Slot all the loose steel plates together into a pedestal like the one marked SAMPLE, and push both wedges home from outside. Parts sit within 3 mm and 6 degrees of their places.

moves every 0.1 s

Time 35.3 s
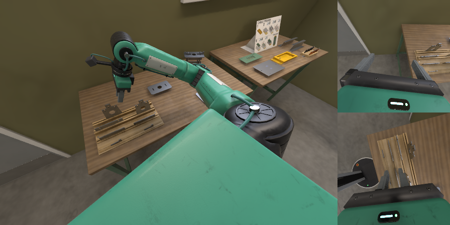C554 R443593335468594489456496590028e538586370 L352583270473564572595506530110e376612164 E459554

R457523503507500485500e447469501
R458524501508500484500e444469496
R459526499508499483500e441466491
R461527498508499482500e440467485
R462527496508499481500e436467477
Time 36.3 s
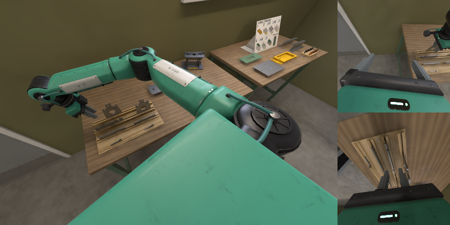C554 R404623334531594516453500588028e478558348 L352582270474564572595505530110e377612165 E459554

R497515499501499498500
R501508499
hold
hold
hold
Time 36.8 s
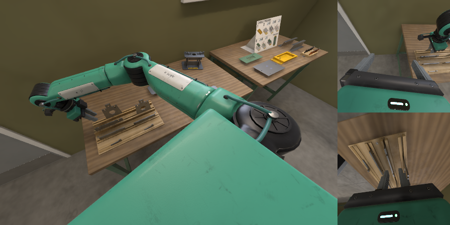C554 R402627333532593517452500588028e475561345 L352582270473564572595505530110e376612164 E459554

hold
hold
hold
R503498499
hold
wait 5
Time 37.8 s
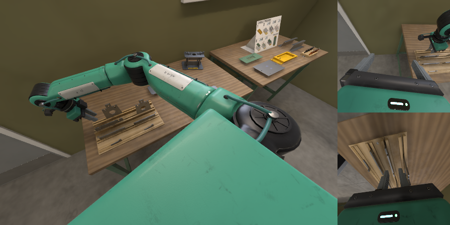C554 R403627333532593517452500588028e476560346 L352582270474564572595505530110e376612164 E459554

R505503500
R509508501501500500500
R515515502501499499500
R519521503
R520524503
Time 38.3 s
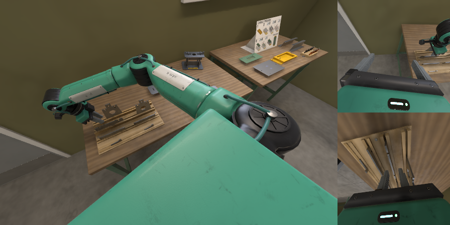C554 R409635334533593519451500587028e479563349 L352582270474564572595505530110e376612164 E459554

R519525502500499500500
R513525501
R506523500
R502518500
R501511500
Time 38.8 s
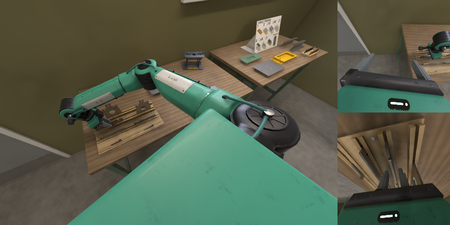C554 R413647335533593519450500587028e482570350 L352582270474564572595505530110e377612164 E459554

R501505500
hold
hold
R502499500501500500472
hold
R501499500500500500500
